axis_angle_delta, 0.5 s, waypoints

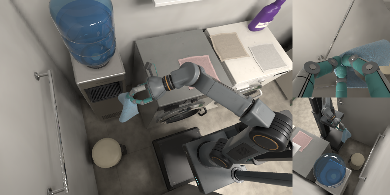R 480 -351 421, 86 -10 -50, -49 5 -87, 0, tips 0 -7 147, 8 4 148, -7 5 147. Camera 565 -108 1057, -21 -32 -92, -95 31 11

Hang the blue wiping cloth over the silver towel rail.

position: 11.4 5.8 3.8; rotation: -0.06 -0.90 0.44 14.2; gripper: 4.6; thumb: 0.0 3.2 -2.4; index: -3.8 -2.1 -3.7; middle: 3.7 -2.1 -3.6
